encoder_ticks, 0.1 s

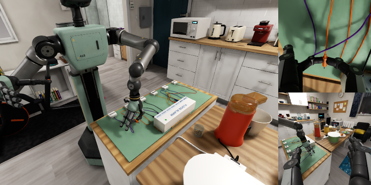R joints -13 47 56 124 -70 24 153, 467 -365 380, 71 69 -15, 71 -70 7, 126, tips 0 -75 145, 23 74 147, 0 74 147, -23 74 147. L joints 83 18 -98 84 -69 -10 66, 577 19 46, 14 -13 -98, 0 99 -13, 5, tips 0 13 128, 23 -89 140, 0 -10 130, -23 -83 143. Torso joints 685. Base. Camera 1065 -335 624, -66 53 -53, 64 77 -4
1906,2587,2684,3464,1247,2324,3792,126,0,-75,145,23,74,147,0,74,147,-23,74,147,2994,2247,936,3006,1263,1934,2797,5,0,13,128,23,-89,140,0,-10,130,-23,-83,143,685,0,0,2048

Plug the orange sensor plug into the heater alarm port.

1903,2584,2682,3464,1247,2323,3787,126,0,-75,145,23,74,147,0,74,147,-23,74,147,2992,2359,977,3080,1308,1983,2754,0,0,-7,114,23,-89,140,0,20,105,-23,-79,145,688,0,0,2048
